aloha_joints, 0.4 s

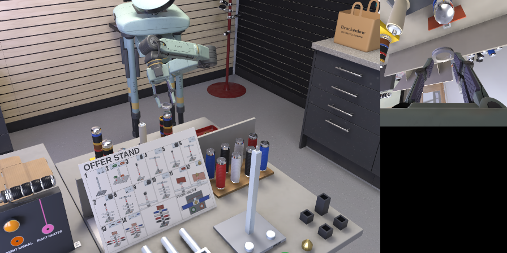R joints -42 114 65 99 99 97 124, 797 -76 265, 62 12 -78, -1 99 14, 44. Torso joints 530. Base. Camera 2115 -315 918, -84 22 -50, 26 97 -1
[-0.734, 1.986, 1.138, 1.731, 1.733, 1.693, 2.158, 0.37, 0.530, 0.000, 0.000, 0.000]

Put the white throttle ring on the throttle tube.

[-0.733, 1.986, 1.139, 1.730, 1.733, 1.693, 2.157, 0.34, 0.530, -0.011, -0.067, 0.058]
